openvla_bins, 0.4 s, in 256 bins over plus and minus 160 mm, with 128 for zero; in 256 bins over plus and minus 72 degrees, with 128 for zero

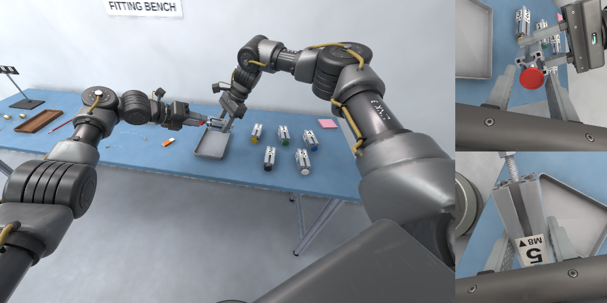R -23 -99 711, -43 73 53, -45 -68 58, 40. L -98 -108 645, 75 7 65, 65 -24 -72, 40. Camera 1398, 0 -72 -69

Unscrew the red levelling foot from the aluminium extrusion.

128 128 128 128 128 128 1 129 128 129 196 134 187 92
